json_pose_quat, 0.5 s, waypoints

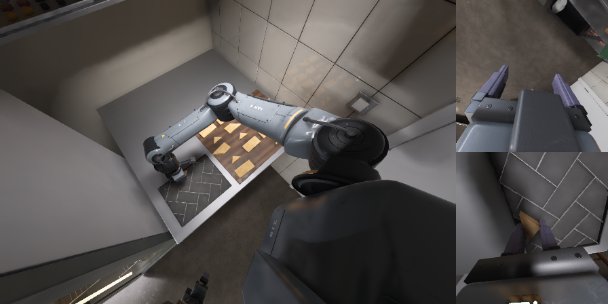R 481 -123 77, -1 0 -100, -88 47 1, 33. L 170 250 37, 0 0 -100, 0 -100 0, 94. Base. Head -64 67. Camera 185 -52 842, 17 -35 -92, -90 -43 0
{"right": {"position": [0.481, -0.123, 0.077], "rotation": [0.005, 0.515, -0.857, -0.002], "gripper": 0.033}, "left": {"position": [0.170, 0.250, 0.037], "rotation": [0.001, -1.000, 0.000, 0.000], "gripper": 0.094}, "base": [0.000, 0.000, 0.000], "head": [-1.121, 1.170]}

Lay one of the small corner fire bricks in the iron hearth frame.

{"right": {"position": [0.547, -0.046, 0.064], "rotation": [0.003, 0.539, -0.842, 0.000], "gripper": 0.025}, "left": {"rotation": [0.000, -1.000, 0.000, 0.000]}, "head": [-1.120, 1.170]}
